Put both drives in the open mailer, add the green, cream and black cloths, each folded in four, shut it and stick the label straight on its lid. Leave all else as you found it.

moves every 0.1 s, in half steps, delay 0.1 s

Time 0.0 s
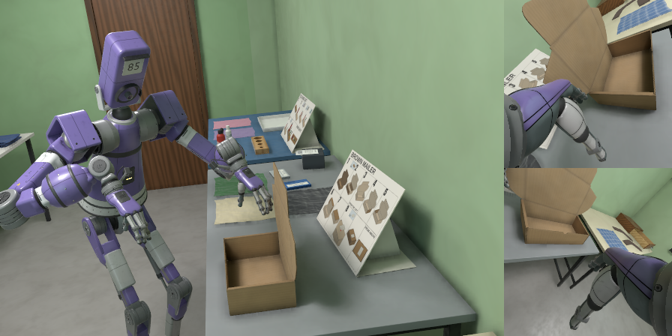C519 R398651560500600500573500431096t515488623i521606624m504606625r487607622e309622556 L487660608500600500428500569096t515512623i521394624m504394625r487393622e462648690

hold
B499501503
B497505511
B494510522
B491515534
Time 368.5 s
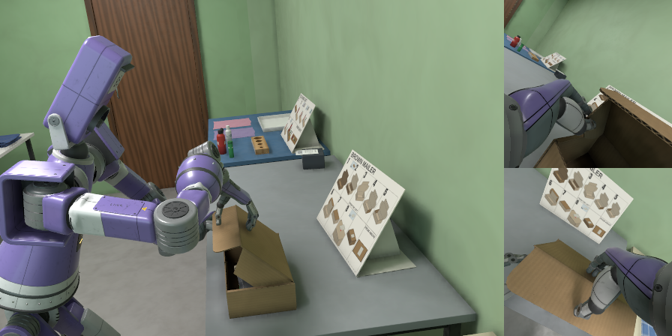C519 R475644545478598498597522508071t515503624i521589626m504589625r488590622e450607471 L473662580597520488483527405000t516465624i522450625m505453622r488444620e394652629

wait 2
Lt498491497i499508497
R500502500 Lt500500501i500499500
Ri500501500 Lt500501500m500499500r500499500
R500502500500500500500 L500500500t500501500i500498500m500498500r500498500
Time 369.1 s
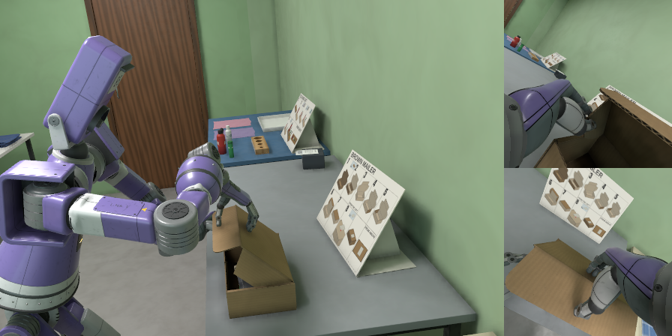C519 R475644545478598498597522508071t515503624i521589626m504590625r488590622e450607470 L473662580597520488483527405000t516466625i522449626m505453622r488444620e394652629

Lt499502499i500498499m500497500r500497500
Lt499502500i500497500m500496501r500496500
Rm499500500 Lt499508500i500487500m500488502r500491501
Lm500487502r500491501
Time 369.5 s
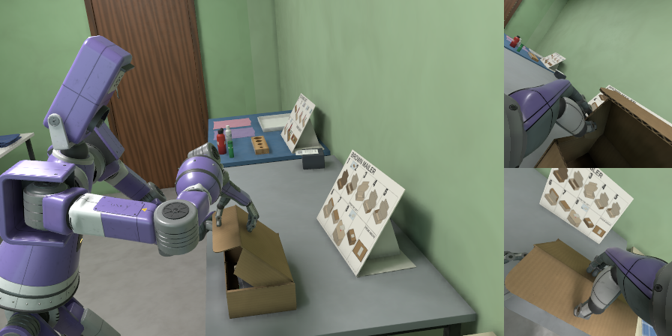C519 R475644545479598498597521508072t515503624i521590626m504590625r488590622e450607470 L473662580597520488482527405006t516469624i522446625m504450623r488440620e394652629

Lt499504500m500488502r500494501
Lt500499500m500493501r500499500
hold
Lt500498500i499500500r500501500
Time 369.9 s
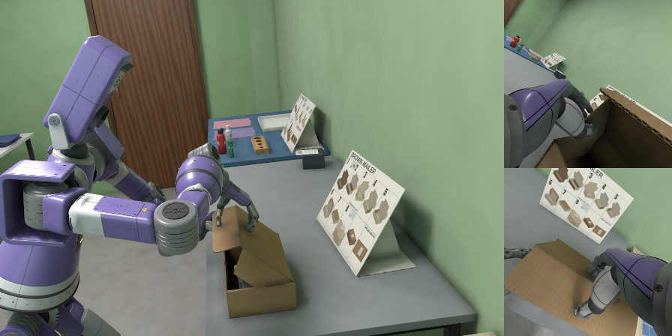C519 R475644545479598498597522508072t515503624i521590626m503590625r488590622e450607470 L473662580597520488482528405023t515473625i522435625m504436625r488433621e394652629

Rm501500501 Lm500499500
L497498499
hold
Rm500499500
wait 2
L488500499e489506500
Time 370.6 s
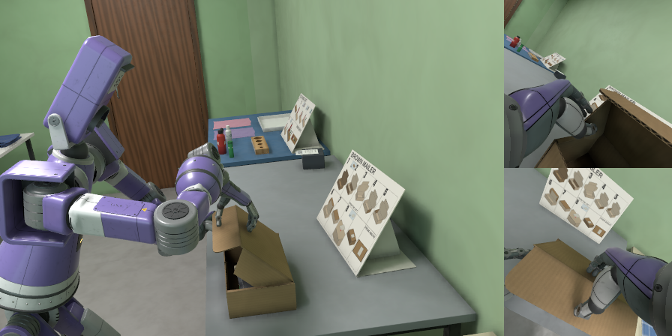C519 R475644545479598498597521508072t515503624i521590626m504591626r488590622e450607470 L473662580597520488482528405022t515472625i521435625m504435625r488434621e394652629

L478498499e477510502
Rm500499500 L463496501e464512503
L458492504e457512506
Ri500499500m500498499 L465494509496502500500e458506510
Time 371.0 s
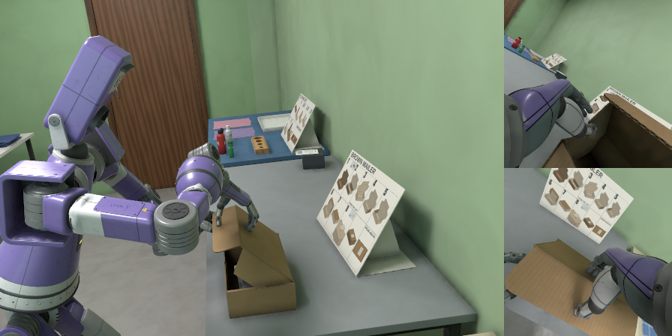C519 R475644545479598498597522508072t515503624i521590626m504591626r488590622e450607470 L467661580597520488482528406022t515472625i521435625m504435625r488434621e390653629

L481492515489504500500e466496517
L493492523485506500500
L496496530481508502500
L498496538479510503500
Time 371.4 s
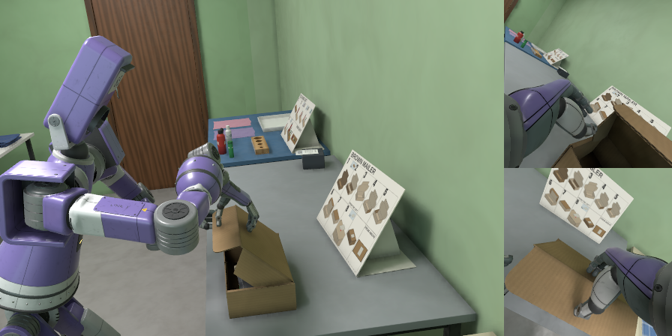C519 R475644545478598498597522508071t515503624i521590626m504590625r488590622e450607470 L464660584596519482478518404022t515472625i521435625m504435625r488434621e382651635

L497496543479510503500
Rm500499501 L498494545479508503500
L497494543479508503500
L500494544485512500500
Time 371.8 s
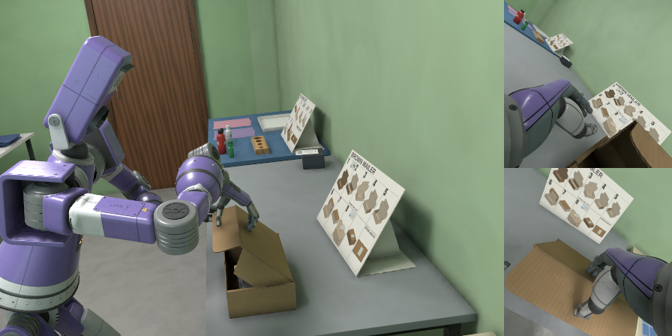C519 R475644545479598498597522508071t515503624i521590626m504590625r488590622e450607470 L463659591595518474472505404022t515472625i521435625m504435625r488434621e378644642

L505492544491518495500
L512490545495520494500
L516490545497522493500
L518490545497520493500
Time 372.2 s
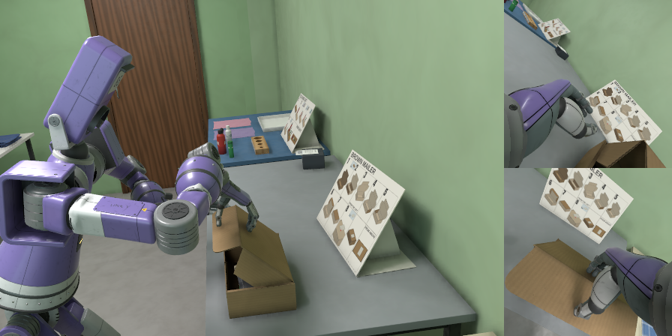C519 R475644545479598498597521508071t515503624i521590626m504590625r488590622e450607470 L465657601590513459459500409022t515472625i521435625m504435625r488434621e373628654

L517490538498516495500
L515492528498512496500
L512494521498508496500
Rm501500500 L507496510499504498500
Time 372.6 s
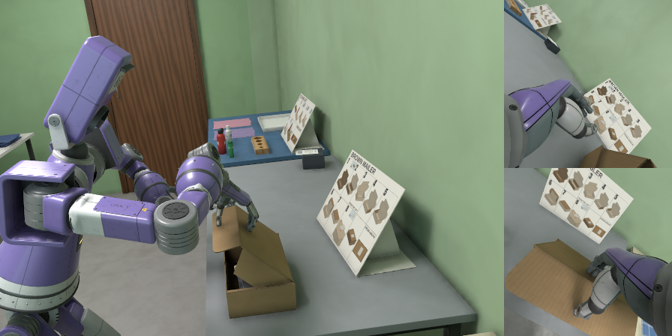C519 R475644545479598498597521508071t515503624i521590626m504589625r488590622e450607470 L468655607586509450450500413022t515472625i521435625m504435625r488434621e371620657

Rm501500500
Rm500500501
Rm499500500
R500502500500500500500t500503500i500498500r500498500
R497506499501502493500t500504501i500499500m500499500r500495500
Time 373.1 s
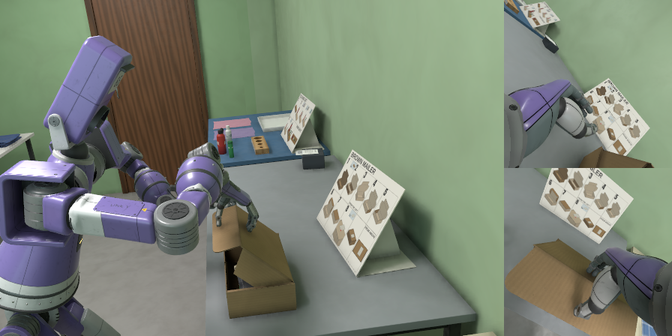C519 R475644545479598498597521508071t515504624i521590626m504590625r488590622e450607470 L468655607586509450450500413022t515472625i521435625m504435625r488434621e371619657

R495508498501502487500t501509500i500497500m500498500
R493510499501500482500i500497500
R493512499501500482500m500497500r500498500
R493512499502500484500t500506500i500495500m500496500r500497500
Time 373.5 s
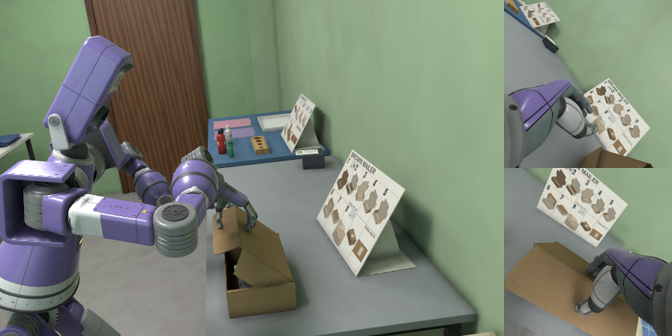C519 R474645545488599499599512508064t515510624i521588625m504589625r488585622e449608469 L468655607586509450450500413022t515472625i521435625m504435625r488434621e371619657

R493512499503500483500t500506500i500495500m500495500r500496500
R493512499503500481500i500495500
R493512499501500482500t500504500r500497500
Rt500503500m500497500
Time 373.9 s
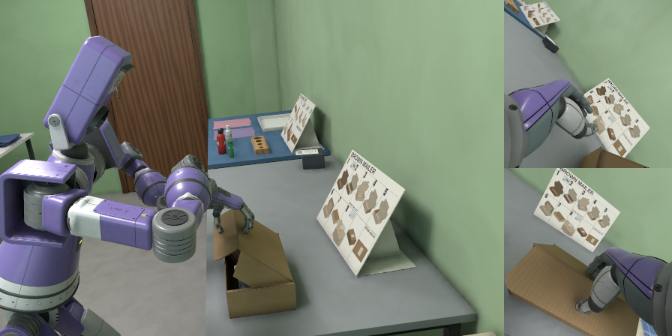C519 R473647545501600500600499508059t515512624i521585625m504586626r488582622e449610468 L468655607586509450450500413022t515472625i521435625m504435625r488434621e371620657

Rt500501500i500498500r500498500
Ri500499500
Rt500501500
R500502500501500497500
R498506501500500491500t500502500e499498498
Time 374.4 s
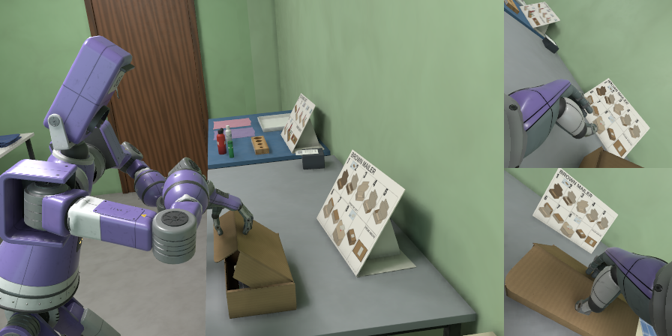C519 R473648545504600500600496508059t515511624i521585625m504585626r488581622e448611467 L468655607586509450450500413022t515472625i521435625m504435625r488434621e371620657

R496510500502500486500t500503500i500498500r500498500
R494514501503500481500m500498500
R493516499502500479500r500503500
R496514500502500479500r500499500
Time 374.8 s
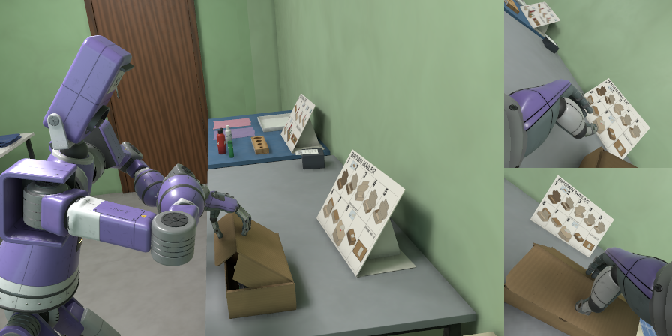C519 R473650545514599501599486508058t515511624i521583625m504584626r488580622e448611467 L468655607586509450450500413022t515472625i521435625m504435625r488434621e371619657

R496516500502500479500t500502500
R495516498502500479500t500501500r500502500
R496514500503500481500r499500500
R497510499501500488500
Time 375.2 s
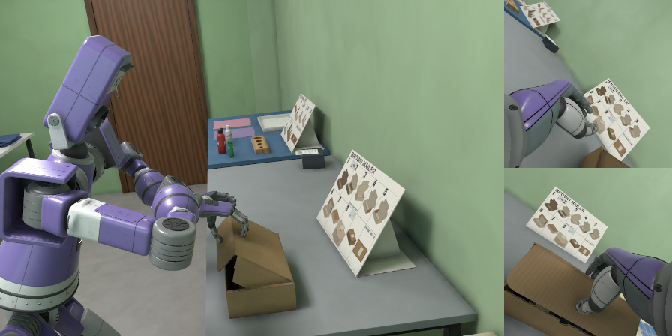C519 R472652545528596503596472508056t515512624i521583625m504583626r488581622e447614467 L468655607586509450450500413022t515472625i521435625m504435625r488434621e371619657

R500506500t500498500r500502500
hold
Rt500498500
R502502499499500498500t499500500i500497500m500497500r500498500
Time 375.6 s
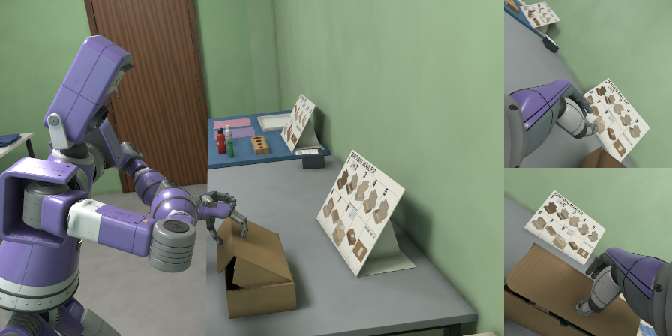C519 R472653545531595503595469508057t515511624i521583625m504583626r488583622e447616467 L468655607586509450450500413022t515472625i521435625m504435625r488434621e371619657

R500506500501500493500t500505500i500498500m500498500r500494500e502498504
R500508500501500487500t500509500i500496500
R502510499502500484500m500499499
R502508499502502484500t500508500i500497500m500498500r500498500
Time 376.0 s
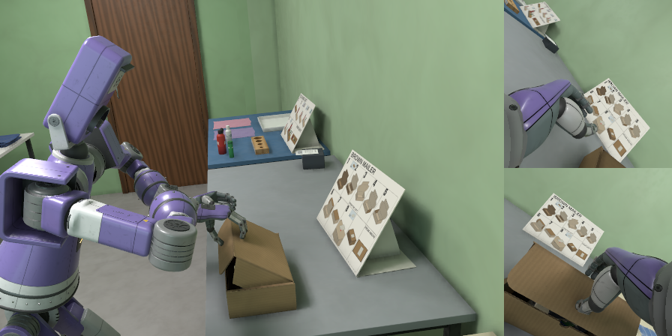C519 R472654545538592503592462508052t515514624i521580625m504581625r488578622e447616467 L468655607586509450450500413022t515472625i521435625m504435625r488434621e371620657

R502510499502502484500i500497500
R502510499502500484500t500503500i500499500m500499500
R502512499500500485500t500502500
R502510499501500487500t500501500i500501500
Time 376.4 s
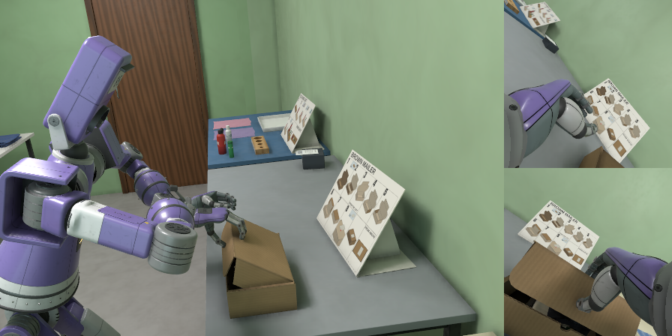C519 R472655545546589504588454507049t515515625i521579625m504580625r488577622e446618468 L468654607586509450450500413022t515472625i521435625m504435625r488434621e371619657

R503508501500500491500t500500499m500501500
hold
R503502501501500497500i500501500
Rt500500501
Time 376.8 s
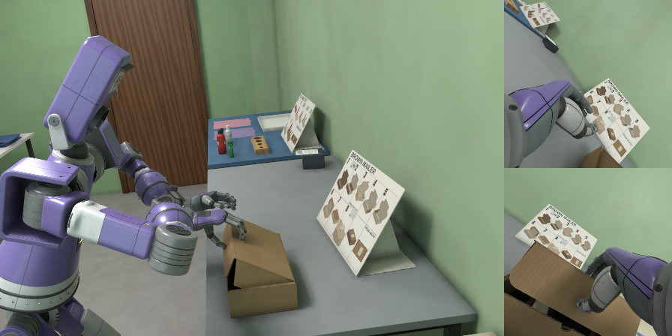C519 R472656545551586504586449507051t515514624i521580625m504580625r488577622e446619469 L468655607586509450450500413022t515472625i521435625m504435625r488434621e371619657

Rt500500501
Rt500502501r500499500
R502504499499500494500t501507500i500497500m500498500r500498499
R502508499501500488500
R502510499502502486500
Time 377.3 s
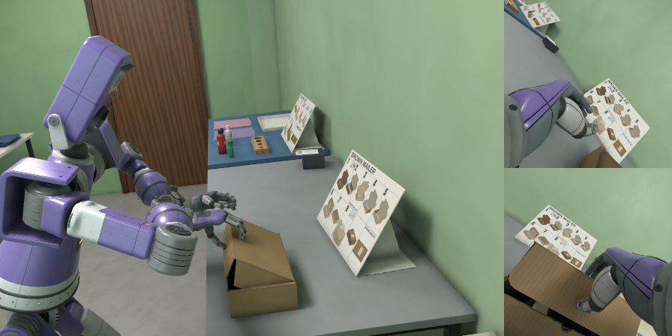C519 R472656545553585504584447507049t515515625i521579625m504580625r488576622e446620469 L468655607586509450450500413022t515472625i521435625m504435625r488434621e371619657

R502510499502502484500r500499500e500506509
R503510501502500484500
R503510501502500484500
R502510499502500484500
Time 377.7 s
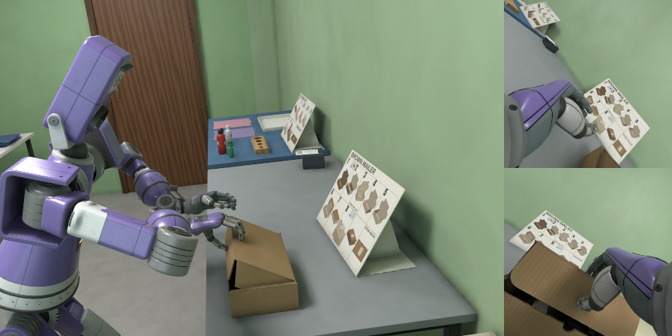C519 R472657545561579505579439506046t515517624i521578625m504579625r488576622e446621470 L468654607586509450450500413022t515472625i521435625m504435625r488434621e371619657

R502508499501500487500
R503506501500500491500
Rt500501500m500501500r500499500
Rt500499500i500501500
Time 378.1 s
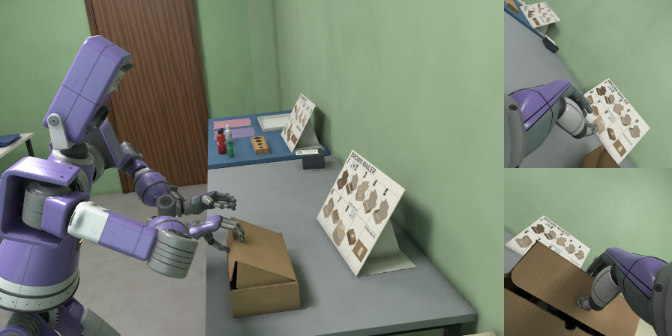C519 R472659545567574506574433506045t515518624i521578625m504579625r488576622e445623471 L468655607586509450450500413022t515472625i521435625m504435625r488434621e371619657

R504502498
Rt500501500
R504502500500500496500t500503500i500498500m500499500
R504502500502500490500t500507499i500495499m500496499
R506502499501500487500
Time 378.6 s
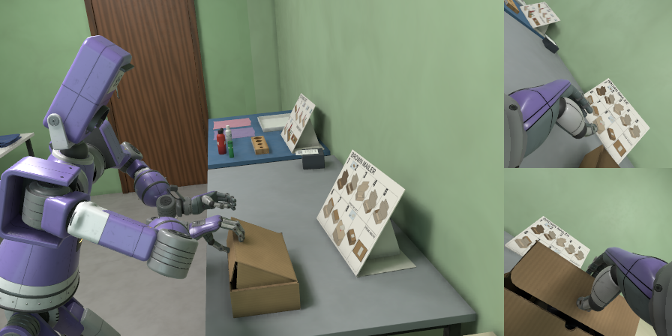C519 R472659545568573506573432506047t515517624i521579625m504579625r488576622e445623471 L468655607586509450450500413022t515472625i521435625m504435625r488434621e371619657

R506502499501502488500m500497500
Ri500497500m500498500e496512502
R503500501501500497500t501507499i500496500m500498500
Rt501508499i500495500m500497500
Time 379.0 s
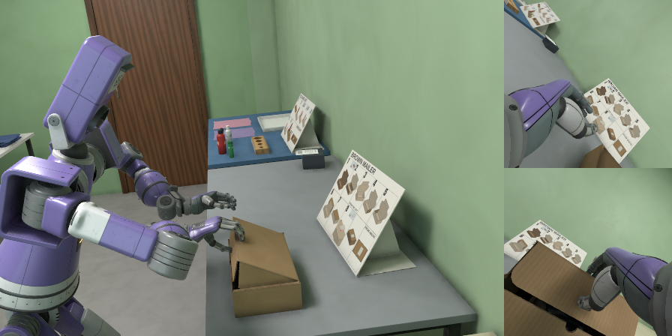C519 R473659545573568506568427505043t515519624i521576625m504577625r488576622e445625472 L468655607586509450450500413022t515472625i521435625m504435625r488434621e371619657

Rt501509499r500498500
Rt501511498i500494499m500496499
Rt501512498i500493499m500496499
Rt501513498i500492499m500495499r500498499
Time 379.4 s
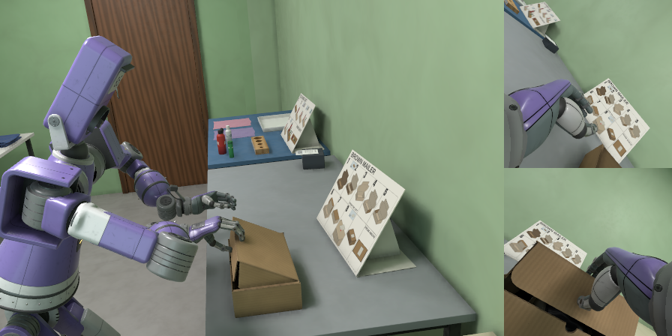C519 R473658545573568506568427505040t515521624i521575625m504576625r488575622e445625471 L468654607586509450450500413022t515472625i521435625m504435625r488434621e371619657

Rt501506500i500495500m500497500
Rt500504500i500496500
R502502499499500498500r500499500
R502504499
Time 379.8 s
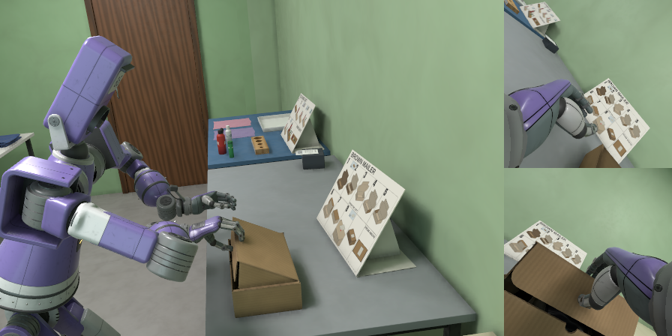C519 R473658545573568506568427505037t515522624i521574626m504575625r488574621e445625471 L468655607586509450450500413022t515472625i521435625m504435625r488434621e371620657

R500506500501500497500t500502499i500498499m500499499r500500501e492514497
R500510500500500496500t500501500i500499500e487524495
R497512499499500494500t501500500e487526495
R497514499500500491500r500499500e488524497
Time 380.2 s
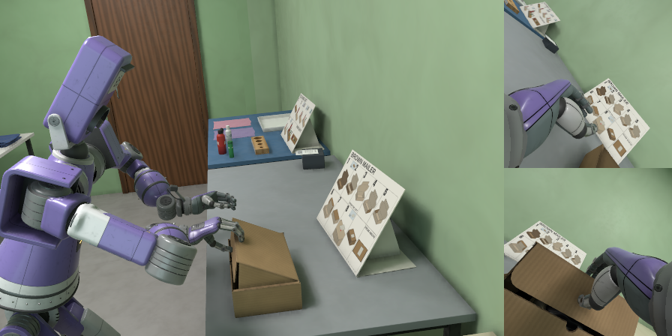C519 R473659545574567506566425505038t515521624i521574625m504575625r488574622e443629471 L468655607586509450450500413022t515472625i521435625m504435625r488434621e371620657

R497514499500500491500e486524498
R497516499500500491500t500502500e486526498
R497516499500500491500e486524498
R497516499500500491500t500501500m500500501e484524498
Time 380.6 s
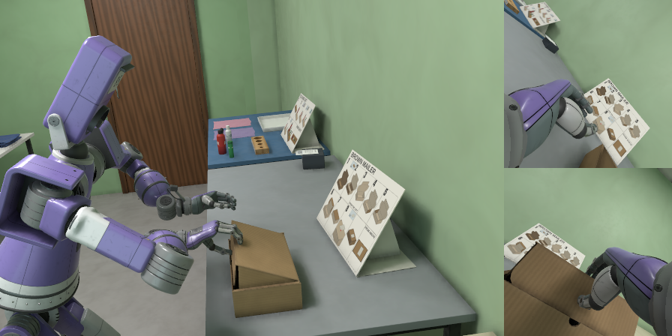C519 R472661545578563507563422505039t515521624i521574626m504574625r488574622e441632470 L468655607586509450450500413022t515472625i521435625m504435625r488434621e371619657

R500512500500500491500e484522498
R500512500501500493500e486520498
Rt500502500m500498500e488518497
R502504499
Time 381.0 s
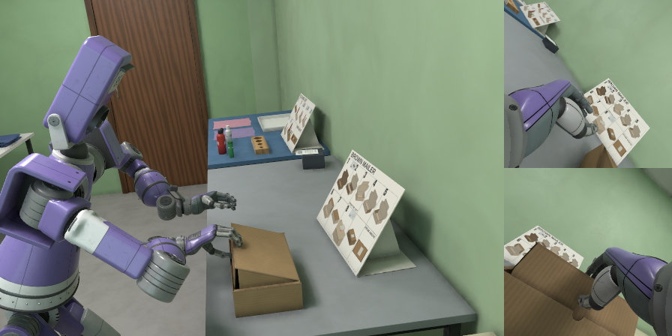C519 R472664545581559507558419505039t515521624i521574626m504575626r488574622e438637470 L468655607586509450450500413022t515472625i521435625m504435625r488434621e371619657

Rt500501500
hold
hold
R502500499499500503500t500501500e495506498
R502500499499500507500e492508493
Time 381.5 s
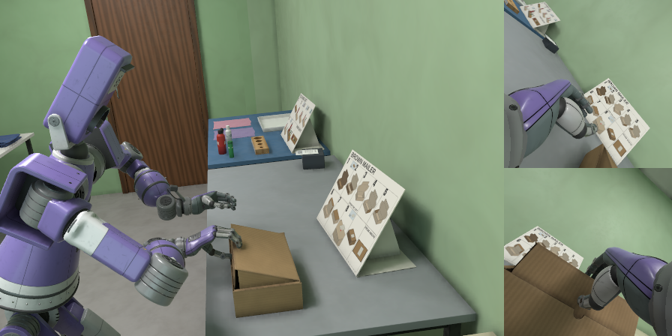C519 R472664545581558507558419505039t515520624i521574626m504574626r488573622e437638469 L468655607586509450450500413022t515472625i521435625m504435625r488434621e371620657

R500498500499500512500t500501500e491508491
R500496500500500515500
R497496499499500518500
R497496499497500523500
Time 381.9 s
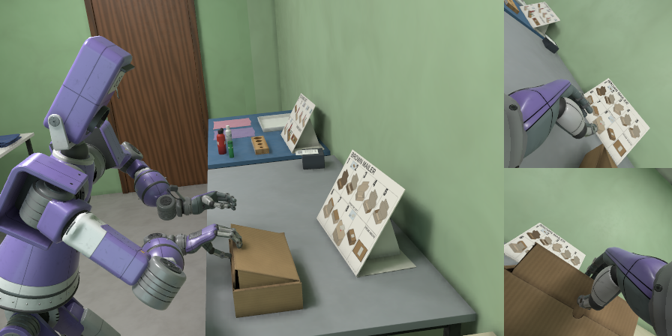C519 R472663545575565507565424505038t515521624i521574626m504574626r488573622e436639467 L468655607586509450450500413022t515472625i521435625m504435625r488434621e371620657

R498496501497500523500t500499500m500499499r500501500
R500498500497500523500
R500498500498500525500
R500500500498500525500i499498499
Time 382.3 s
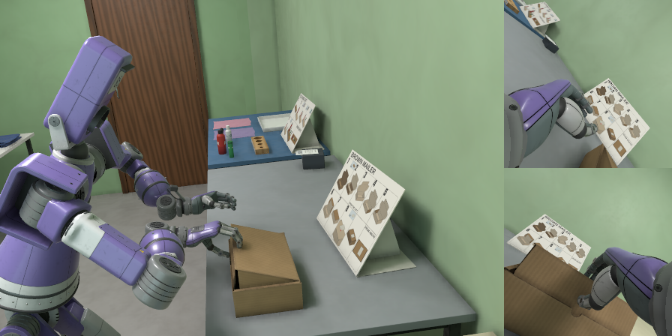C519 R471663545566575505575434506040t515520624i521575626m504575625r488574622e436638467 L468655607586509450450500413022t515472625i521435625m504435625r488434621e371620657

R500500500498500525500m500498500
R500502500497500523500
R500502500498500525500i500498500m500497500
R500502500498500525500i500498500
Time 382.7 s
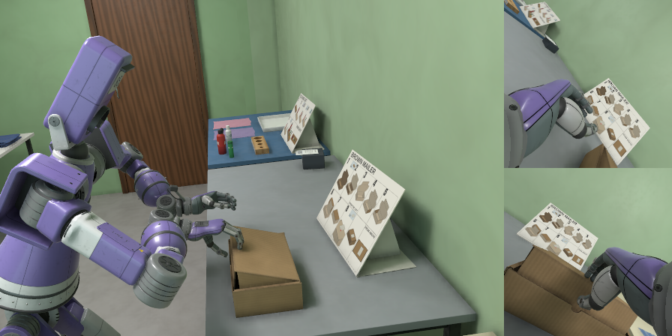C519 R470663545551586504585448507039t515520624i521574625m504575625r488574622e437636466 L468655607586509450450500413022t515472625i521435625m504435625r488434621e371620657

R500502500497500523500
R500504500499500522500e507488501
R500506500499500522500
R502506499498500525500i500501500m500497499e512482501
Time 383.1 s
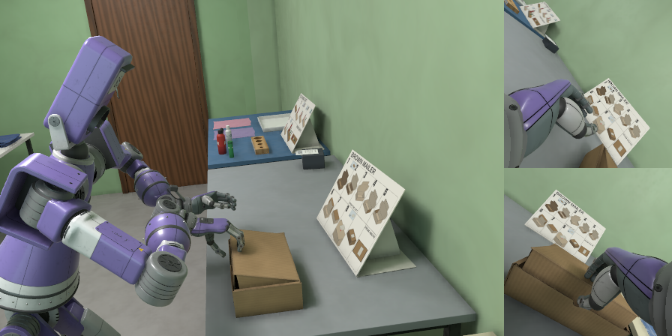C519 R470664545536593503593464508039t515520624i521573625m504574626r488574622e438635466 L468655607586509450450500413022t515472625i521435625m504435625r488434621e371620657

R502510499498500525500
R502510499497500523500m500496499
R502512499498500521500
R503510501497500519500
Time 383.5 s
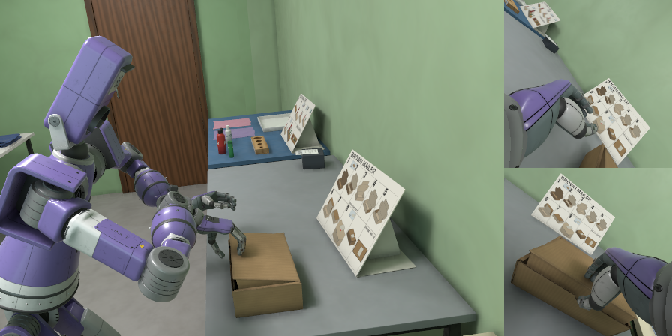C519 R470666545520598502598480508039t515520624i521573625m504574625r488574622e439632466 L468655607586509450450500413022t515472625i521435625m504435625r488434621e371620657

R501510502498500516500e503494503
R500508500500500511500m500498500e503494501
Rm500499500
hold
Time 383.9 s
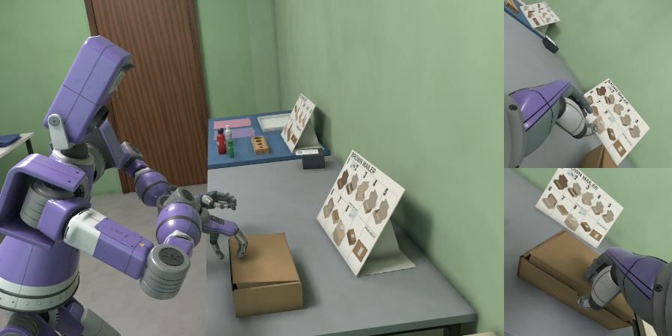C519 R469668545510600501599490508038t515520624i521574625m504572625r488574622e440631467 L468654607586509450450500413022t515472625i521435625m504435625r488434621e371619657

hold
R500502500499500503500m500500501
R500504500500500504500
R502506499499500507500m500501501
